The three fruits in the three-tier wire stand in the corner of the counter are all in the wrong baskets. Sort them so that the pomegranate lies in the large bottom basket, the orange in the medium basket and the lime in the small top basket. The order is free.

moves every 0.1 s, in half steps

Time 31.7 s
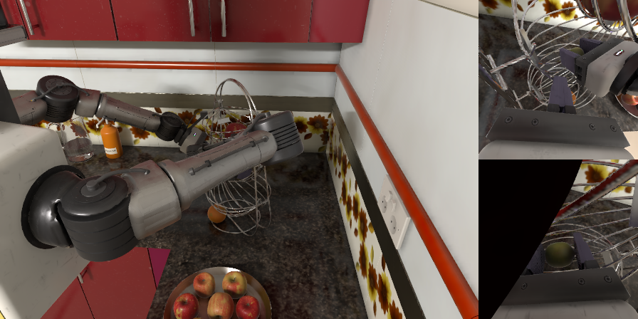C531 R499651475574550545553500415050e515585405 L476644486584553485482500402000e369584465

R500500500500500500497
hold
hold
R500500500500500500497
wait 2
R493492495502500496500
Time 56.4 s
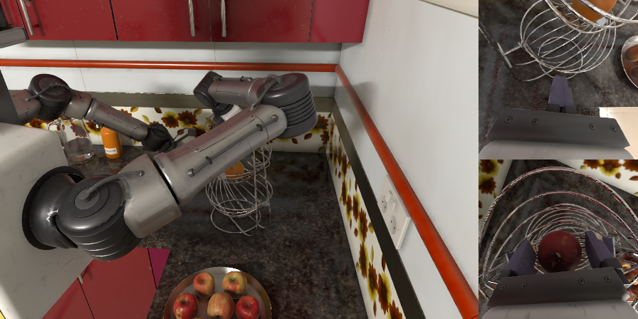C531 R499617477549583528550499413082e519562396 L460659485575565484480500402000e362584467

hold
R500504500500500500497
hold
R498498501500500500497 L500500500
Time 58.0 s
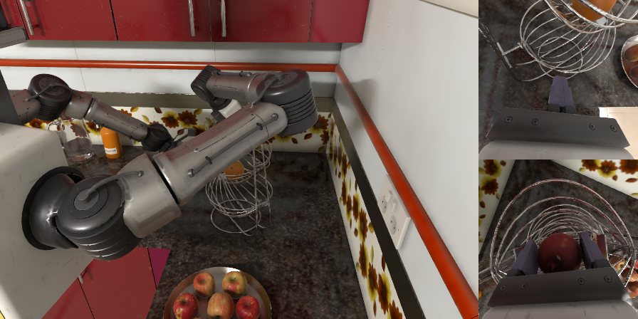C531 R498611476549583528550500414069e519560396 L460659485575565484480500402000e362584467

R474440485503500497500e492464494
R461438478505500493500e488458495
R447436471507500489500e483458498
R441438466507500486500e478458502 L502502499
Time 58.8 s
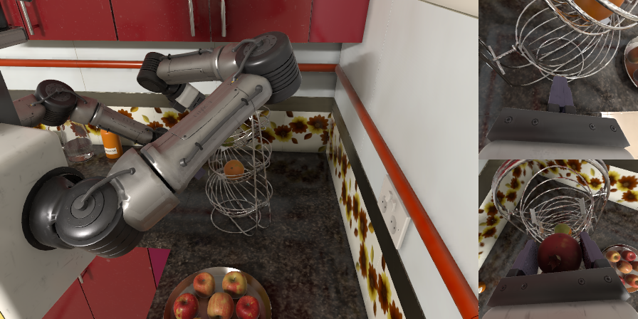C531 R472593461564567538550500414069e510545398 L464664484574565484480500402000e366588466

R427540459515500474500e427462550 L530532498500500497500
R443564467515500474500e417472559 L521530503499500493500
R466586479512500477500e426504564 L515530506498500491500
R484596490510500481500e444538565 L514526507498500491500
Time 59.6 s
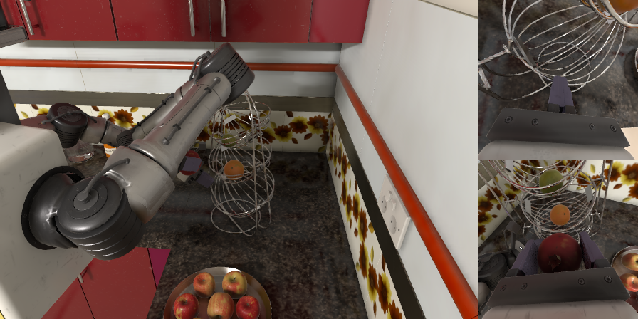C531 R462631454577546545550500414069e488555421 L470672486579559484480500402000e371603462

R501616494497500505500 L500502500
R501614494495500507500
R499614493495500507500
R498608494498500507500e499594511
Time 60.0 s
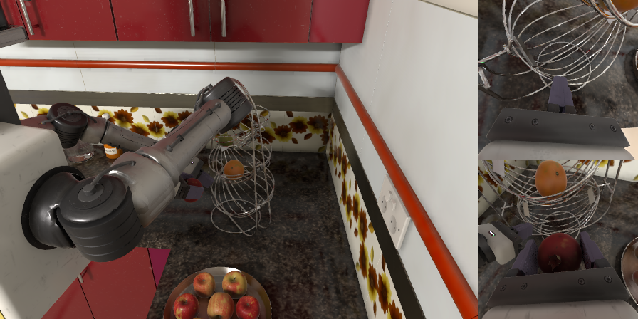C531 R462655453575551543550500413069e488574426 L470673486579559484480500402000e371603462

R499590496497500505500e510586502
R500568497e515576493
R500544497e510550494
R500524497500498503500e506526495
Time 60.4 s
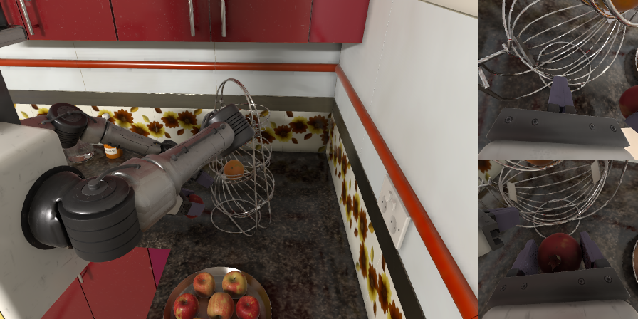C531 R462668453574552542550500413069e489590426 L470673486579559484480500402000e371603462

R500512500e502508499
Re502502499
hold
hold
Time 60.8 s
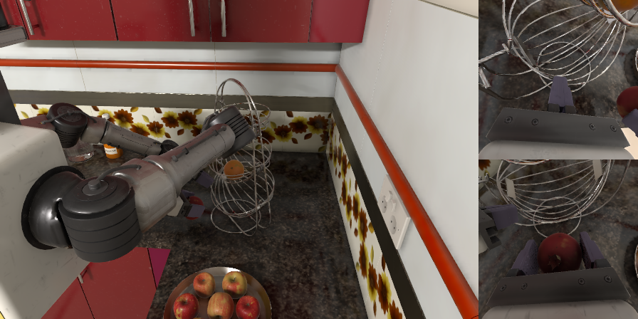C531 R462669453573553543551500414069e490591426 L470673486579559484480500402000e371603462

hold
hold
hold
hold
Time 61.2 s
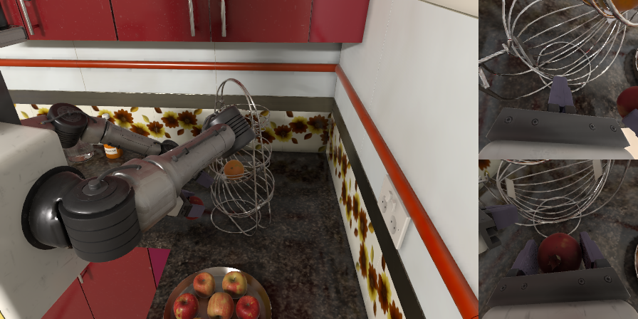C531 R462669453573553543551500414069e490591426 L470673486579559484480500402000e371603462

hold
hold
hold
R514492507502502496500e512506493
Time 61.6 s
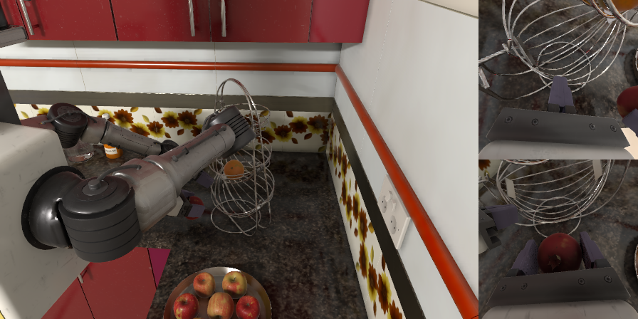C531 R462669453573553543551500414069e490591426 L470673486579559484480500402000e371603462

R531486516505502493500e530506483
R555478525507500489500e533494480
R567474533508500485500e536492478
R570480538510500481500e533502477
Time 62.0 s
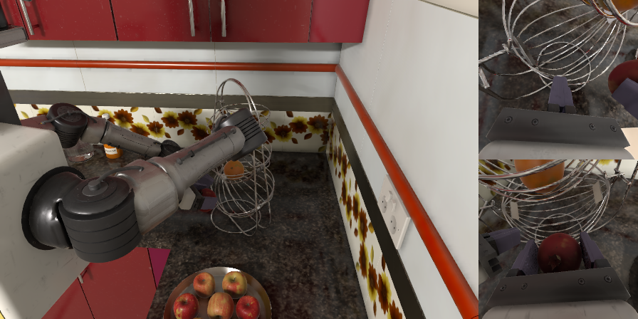C531 R474664459578544545550500413069e496591422 L470673486579559484480500402000e371603462

R566494536512500480500e529518478
R558510532508500485500e531534474
R551522530505500491500e528548471
R547528526e522536476
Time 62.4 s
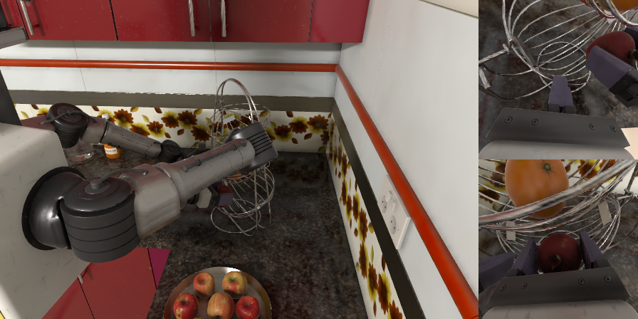C531 R486667465582534546549500413069e503597417 L470672486579559484480500402000e371603462

R543532524e517530480
R538530523e518534477
R534526519498500504500e514522483
R530522517497500505500e511514485
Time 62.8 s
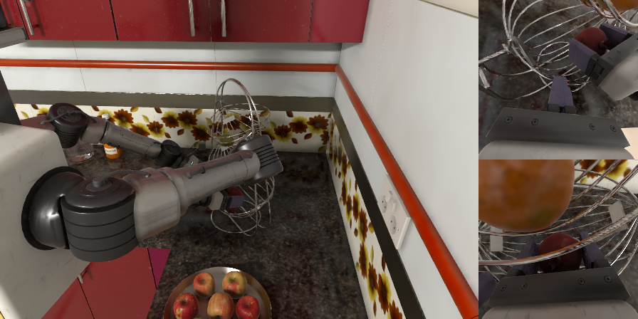C531 R494673470581535546549500413069e506603413 L470673486579559484480500402000e371603462

R526518515498500507500e511514485
R523516512498500507500e511514485
R520516512497498505500e511516485
R517514512
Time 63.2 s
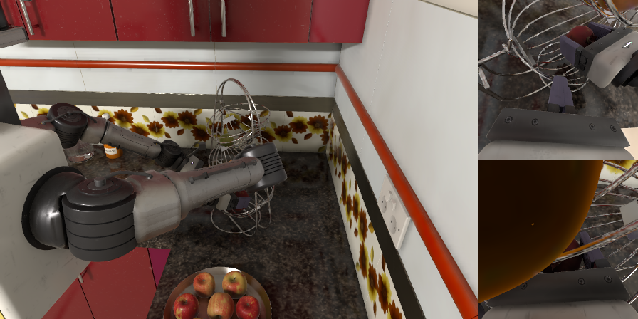C531 R498676473580539546550500413069e508606410 L470673486579559484480500402000e371603462

R515510508497500503500
R508504506
hold
hold
R499500498501500502514
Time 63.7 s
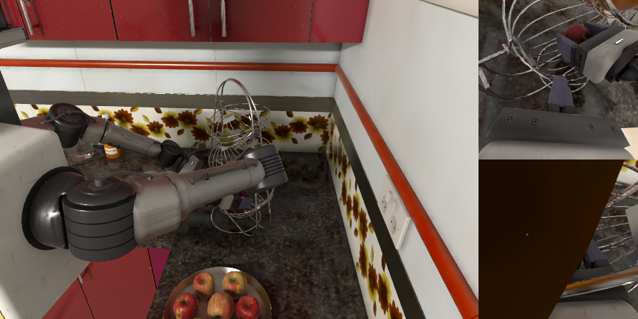C531 R500677474579541545550500413069e509607409 L470673486579559484480500402000e371603462

hold
R500500500500500500500
hold
hold
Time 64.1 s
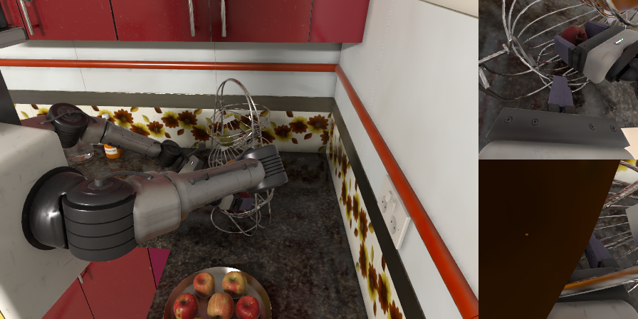C531 R500677474579541545550500413083e509607409 L470673486579559484480500402000e371603462

hold
R499498498
R489492493500500497500
R480484488503500495500
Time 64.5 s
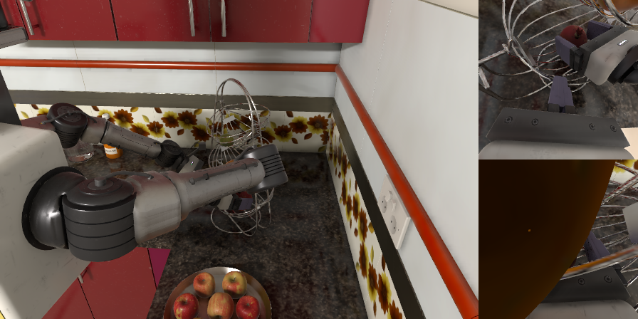C531 R498676473580540545550500413083e509607409 L470673486579559484480500402000e371603462

R470480483505500493500
R465476480505500493500
R461472478504500492500
R460468476502500493500e490488513
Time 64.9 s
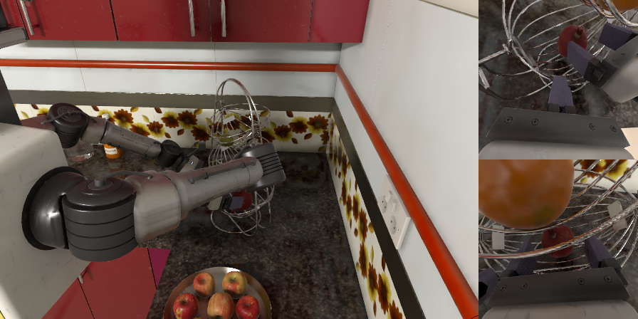C531 R491671468582534547550500413083e508606410 L470673486579559484480500402000e371603462

R454464473
R449462470500500503500
R439470465495500509500
R431478461492502515500e489500509 L500498500
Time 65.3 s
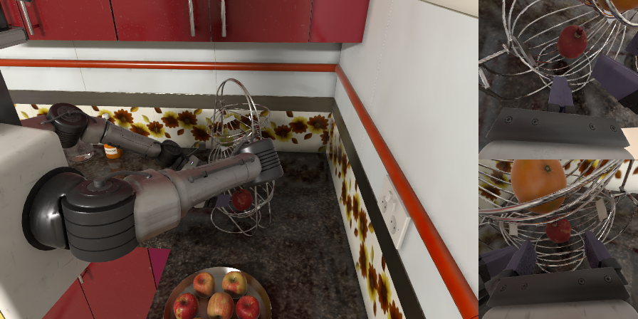C531 R479664461580538546550500413083e507604412 L470673486579559484480500402000e371603462

R419476456488502520500e486500512 L498488494500502503500
R417466454486500524497e484488516 L491476489501502507500
R434436464483500527496e497458513 L483464488502502509500
R455404480483500527500e503412513 L472458495502500509540
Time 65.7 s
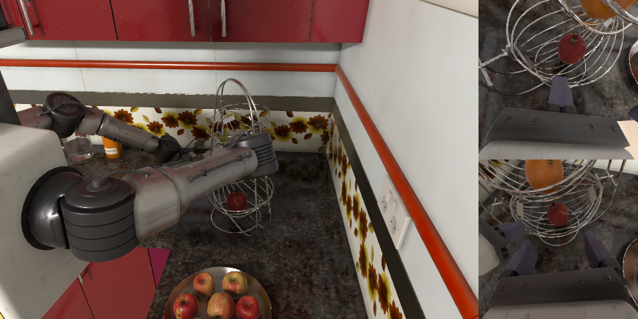C531 R464654453572556541550500413079e504601415 L467667483576563484479500402000e369596464

R475380495485500526500 L459452503502500506540
R488374502485500526497 L447448508500500503540
R494372505483502527500e503320482 L433444514498500501540
R494370505485502526497e491288474 L428438516500502500540
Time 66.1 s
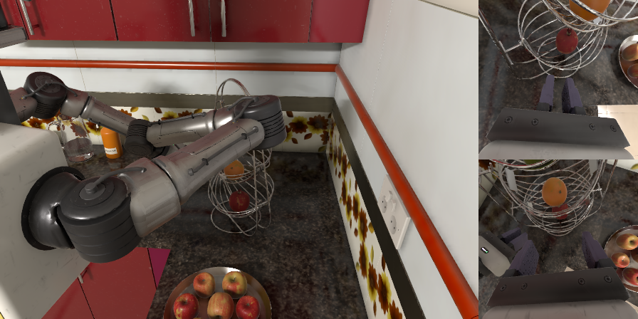C531 R461630453560572535551499414073e508578413 L456656485575564484480500402022e359583468

R495358507486502527500e501330455 L424432519500502500540
R497360505483500527497e518406446 L425434516500500500540
R502376509480490522500e523446450 L434444511498500501540
R510376515479476518497e520454452 L443452513500502500540
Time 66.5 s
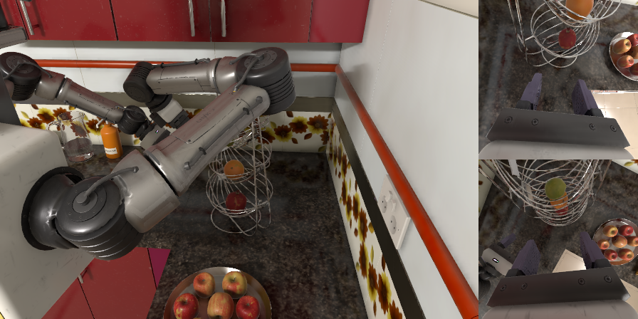C531 R460601455545585527555497416067e510552403 L441643489575564484479500402058e344570470

R521396519479464512500e519468458 L464466510500502500540
R527418519481458505497 L477482504
R529438520482454500500 L490492501
R529448520483454498497
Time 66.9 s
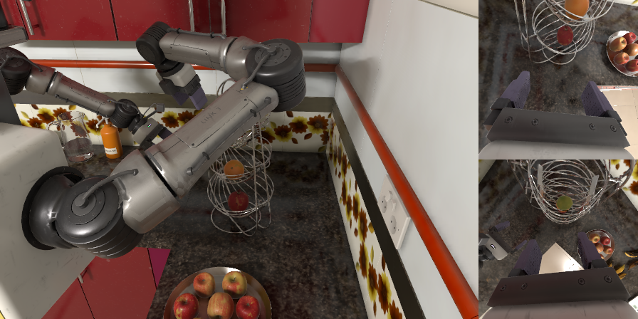C531 R466584459533591526578489438061e513547396 L436639490575564484479500402093e338566470

R531454518483452498500
R531458518483452496497
R531458518483452496500
R532460520485452497497
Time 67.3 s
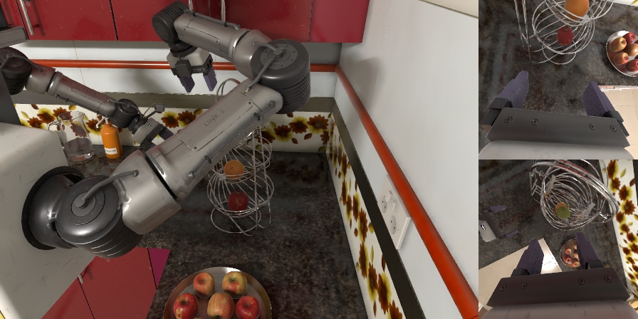C531 R472575462526593525594482470055e515547393 L436639490575564484479500402093e339566470

R535464520485452497500e504494492
R538474520485452497497e502496493
R539482522485452497500
R543490524485452497497
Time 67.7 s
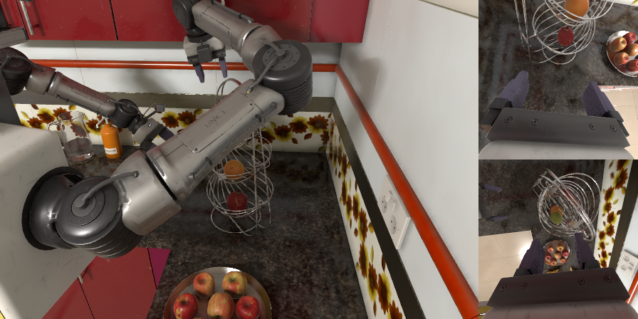C531 R480570467519596522598479506049e516547392 L437639490575564484479500402093e339566470

R546496524483450496500
R549502524485452494497
R545506522487458497500
R537504519490464498500
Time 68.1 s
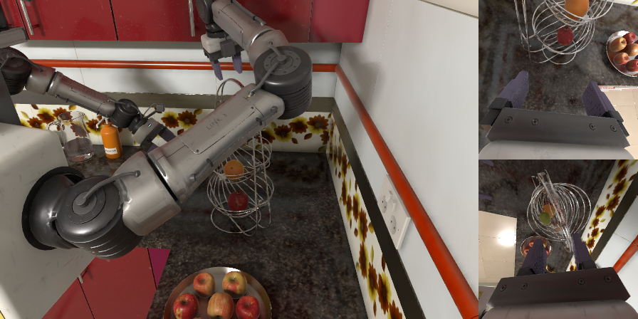C531 R490570472514597517590480539046e516550393 L437639490575564484479500402093e339566470

R526504512493474498500
R516502507495486497500
R508500504496494498500
R501500502
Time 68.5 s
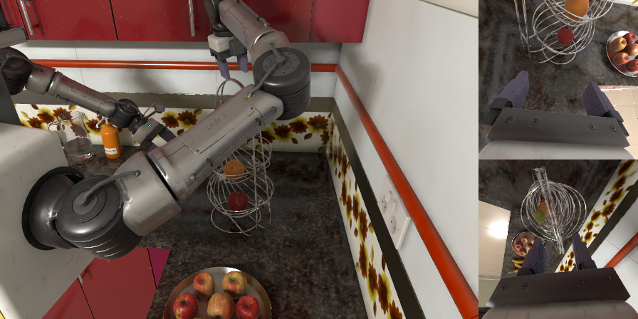C531 R493570473514598515585480548046e516551395 L437639490575564484479500402093e339566470

hold
hold
R503510503497500505500
R504522505491500511500
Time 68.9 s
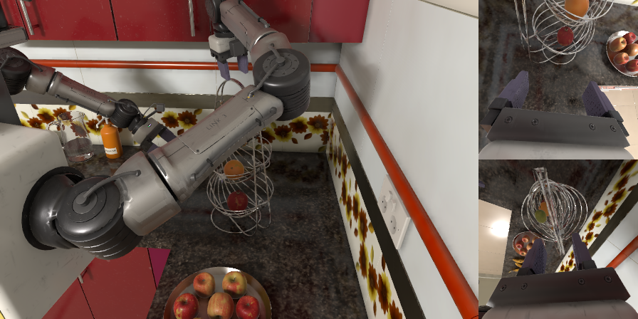C531 R493572474511598514586483549046e516552395 L437639490575564484479500402093e339566470

R506536508485500513500
R506542508482500515500e494516518
R505542506485500513500
R503536503489500509500
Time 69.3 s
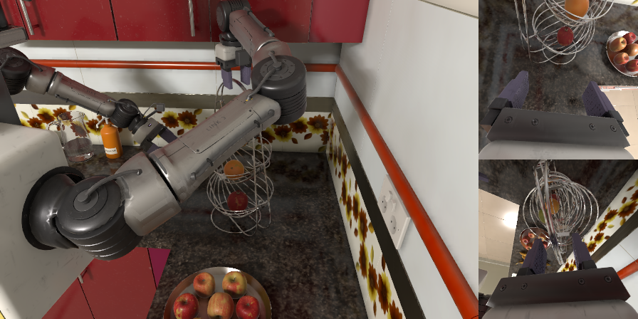C531 R494580475502600502587497550046e515555398 L437639490575564484479500402093e339566470

R500528500494500505500
R500520500497500503500
hold
hold
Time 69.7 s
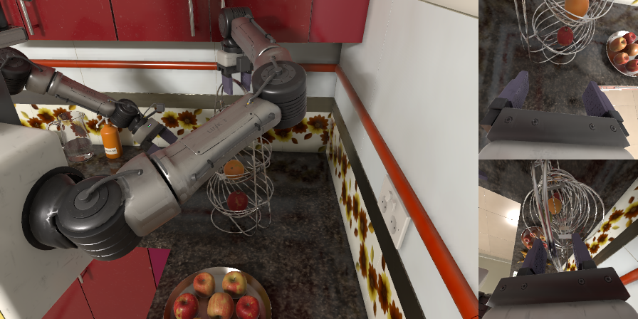C531 R494584475500600500587500550046e516558399 L437639490575564484479500402093e339566470

R500500500
hold
R500500500500500500493
hold
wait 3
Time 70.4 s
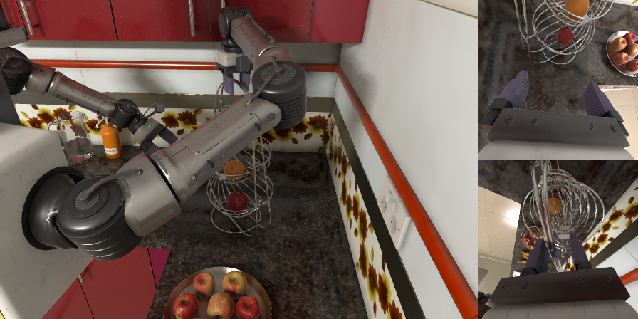C531 R494584475500600500587500550039e516558399 L437639490575564484479500402093e339566470

R500500500500500500493
hold
R500500500500500500493
hold
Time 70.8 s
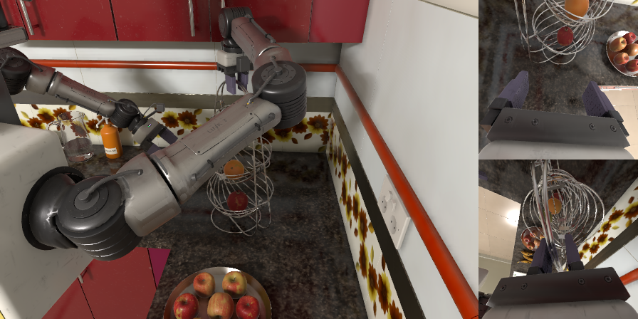C531 R494584475500600500587500550025e516558399 L437639490575564484479500402093e339566470

R500500500500500500493
hold
R500500500500500500493
hold
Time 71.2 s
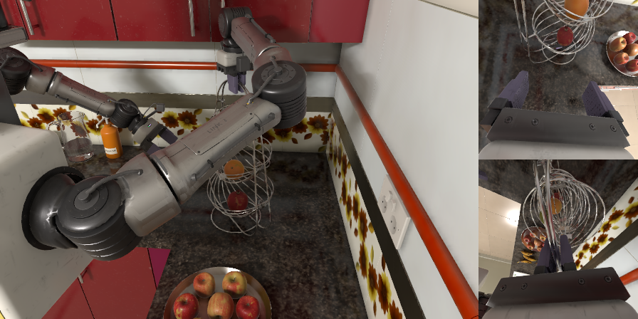C531 R494584475500600500587500550011e516558399 L436639490575564484479500402093e339566470

R500500500500500500496
R503500500
hold
hold
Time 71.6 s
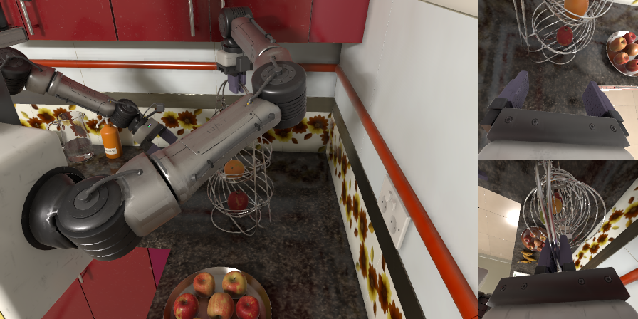C531 R494584475500600500587500550009e516558399 L436639490575564484479500402093e339566470

R500492500500506500497
R503484500500514500500
R506480501500526500500
R510478502500536500500
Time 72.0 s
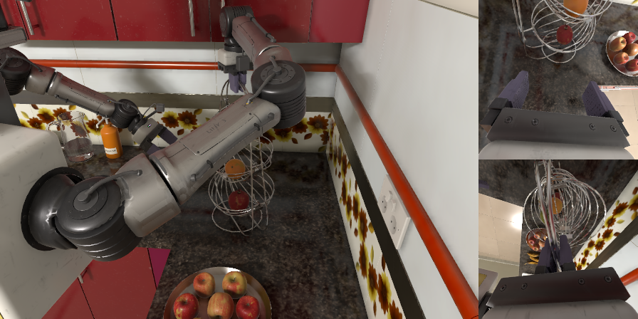C531 R495583475500600500593500537009e515557399 L436639489575564484479500402093e339566470

R517482504500546500500
R519480505500554500500e496486498 L501500502
R521482503502558499500e497486497
R521484503502558499500e499490496
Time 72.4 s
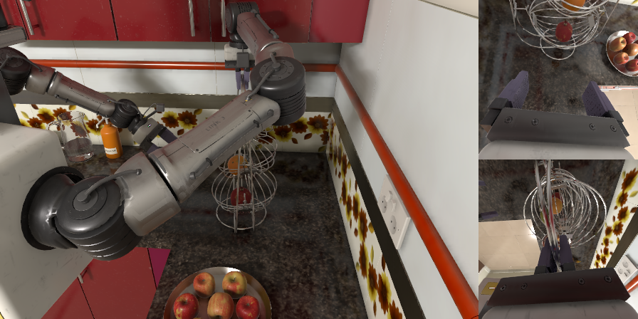C531 R499581475500600500600500498009e515556399 L436639490575564484479500402093e339566470

R522490505500556500500e499496496
R522490505500556500500e497494500
R521492506500556500500e496490501
R521492506500558500500e496490498
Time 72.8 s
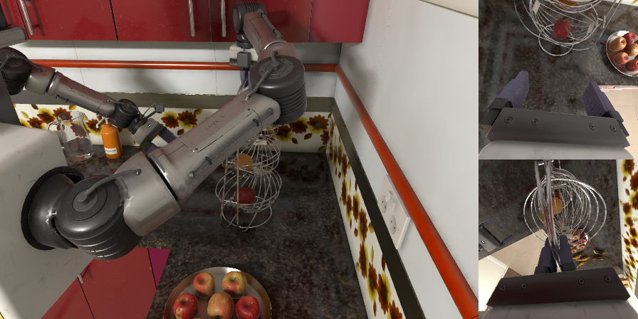C531 R503581476500600500590500456009e515555398 L436639490575564484479500402093e339566470

R519490505500558500500
R521490506499558498500
R521490506499556498500
R521492506500558500500
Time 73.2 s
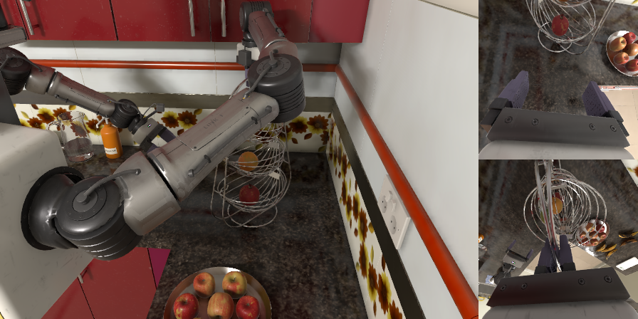C531 R507581477500600499563500422009e514554399 L436639490575564484479500402093e339566470

R521492506502558499500
R521492506500558500500e494492499
R521490506500558500500e493488501
R521490506500558500500e494494502
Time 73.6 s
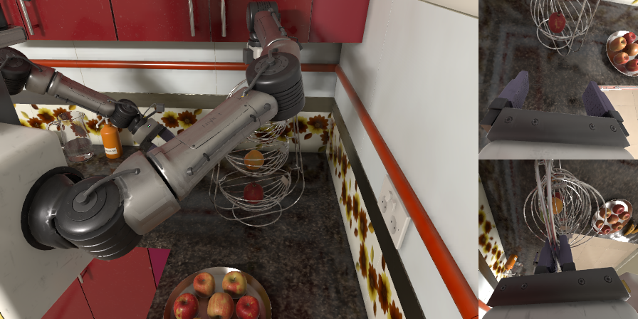C531 R511581478500600500523500403009e514554399 L436639490575564484479500402093e339566470

R521490506500556500500e494496502
R518490506500552500500e494498505
R515490506500544500500e494498505
R514490504499536498500e493496504
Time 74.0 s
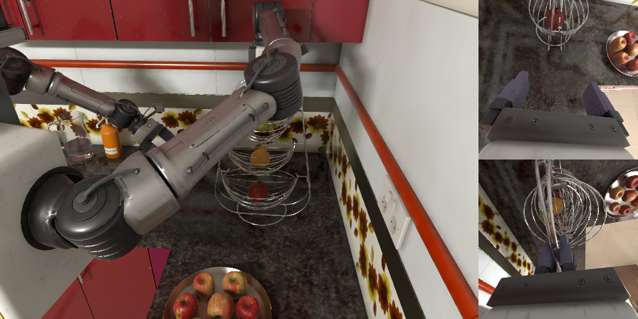C531 R515581479500600500486500401009e513554400 L436639490575564484479500402093e339566470

R510490502500524500500e496494501
R507490502500516500500e496494501
Re497498500
R501492502500502500500
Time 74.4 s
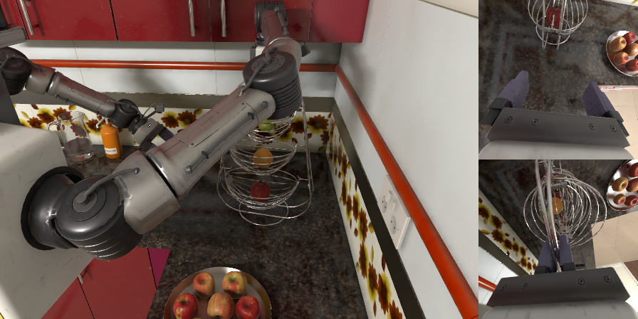C531 R516581480500600500476500403009e513553400 L436639490575564484479500402093e339566470

hold
hold
R501490502500500500500
hold
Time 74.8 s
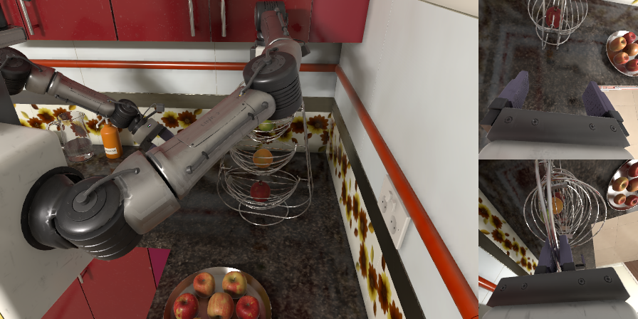C531 R516581480500600500476500403009e513554400 L436639490575564484479500402093e339566470

R501494502
R501502502
R500506500
R500506500
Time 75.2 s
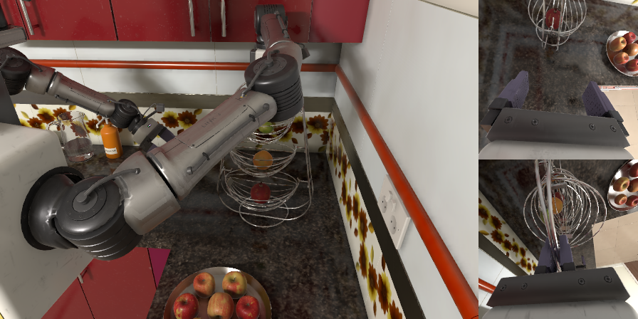C531 R516583480500600500476500403009e513555400 L436639490575564484479500402093e339566470

R501510502500502500535
hold
hold
hold
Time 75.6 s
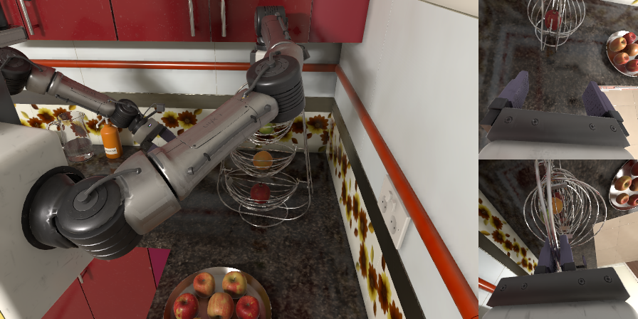C531 R516584480500600501475501403015e514555400 L437639490575564484479500402093e339566470

hold
hold
hold
hold
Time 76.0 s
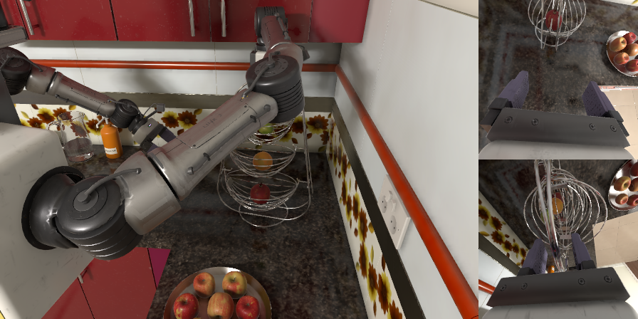C531 R516584480500600500475500403044e514555400 L437639490575564484479500402093e339566470

hold
hold
R500492500
R500476500
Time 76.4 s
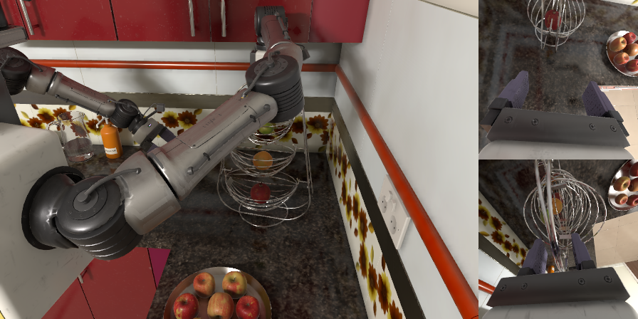C531 R516583480500600500475500403044e514555400 L437639490575564484479500402093e339566470

R497458497502500499540e489474499
R495446494503500497540
R484446484508500491540
R469456469516500484540
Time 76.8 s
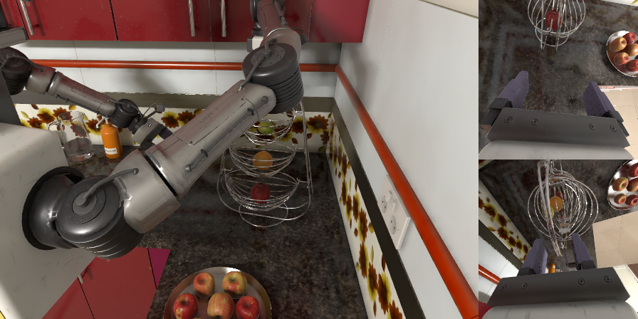C531 R514573478505600504475505403046e512550398 L437639490575564484479500402093e339566470

R458468457523500478540
R455474452525500477540
R456478456522500476534
R463482465517500480500e515482456
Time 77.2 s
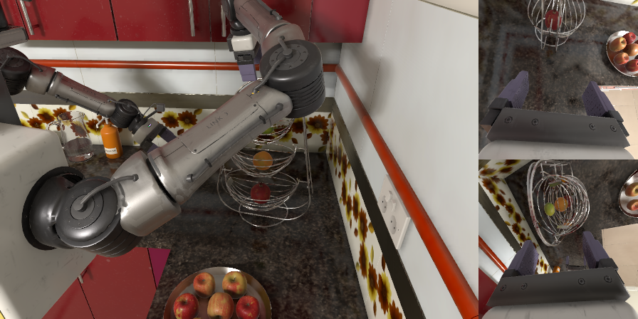C531 R505567468521595521478525406082e519546385 L437639490575564484479500402093e339566470

R474488475514500486500
R483492483509500492500
R489496491
R496498498502500499500
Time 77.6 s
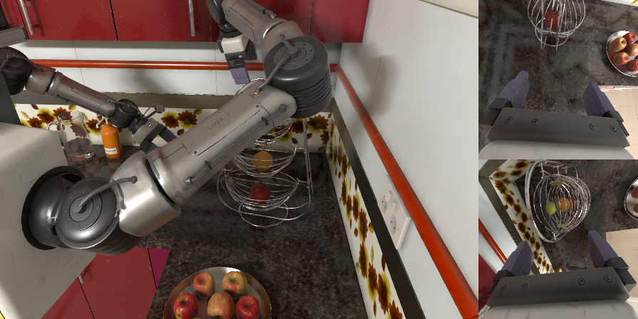C531 R501566465526593526479532408094e521544381 L436639490575564484479500402093e339566470

hold
R500500500
hold
hold
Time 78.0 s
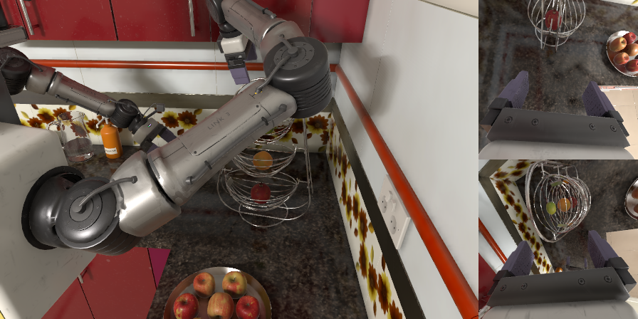C531 R501566465527593526479532408094e521544381 L437639490575564484479500402093e339566470

hold
hold
hold
hold
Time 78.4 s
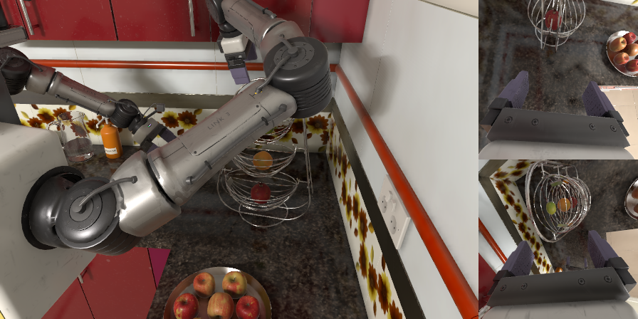C531 R501566465527593526479532408094e521544381 L437639490575564484479500402093e339566470

done
